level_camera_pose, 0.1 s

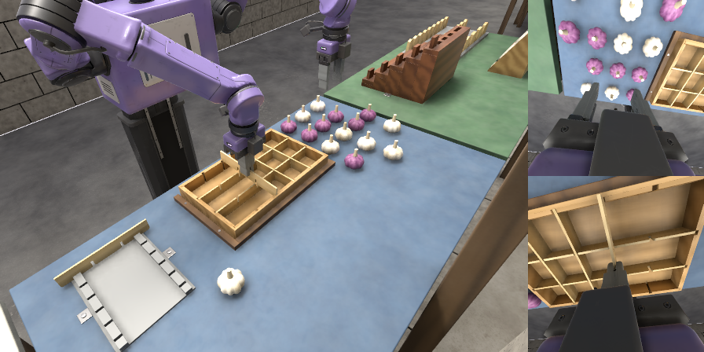R -71 515 616, -4 100 4, -69 0 -72, 3. L 177 409 884, 0 100 0, -69 0 -72, 60. Base. Camera 582, -3 66 75, 100 5 0
R482629404496600504431500428003 L544602471500600500431500428060 B500500500

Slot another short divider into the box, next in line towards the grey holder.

R482630403496600504431500428000 L545602471500600500431500428060
